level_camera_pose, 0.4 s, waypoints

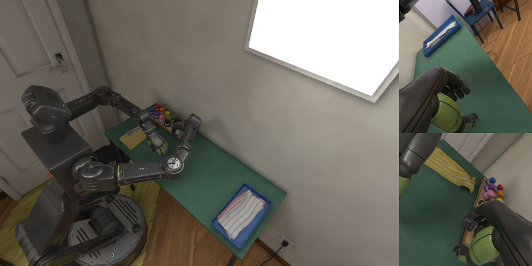R -81 973 894, 0 100 1, -75 -1 67, 37, tips 15 21 124, 21 72 125, 4 73 125, -12 73 122, -28 75 109. L -195 973 770, 0 100 0, -75 0 66, 37, tips 15 -21 124, 21 -72 125, 4 -73 125, -12 -73 122, -28 -75 109. Base. Camera 1076, 3 72 69, 100 -5 0
R480743474500600501425499567037t500500500i500500500m500500500r500500500l500500500 L451743443500600500425500566037t500500500i500500500m500500500r500500500l500500500 B500500500

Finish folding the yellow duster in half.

R449743493501600499425501567037m500500501l500499500 L422744464501600499425502566038m500499501
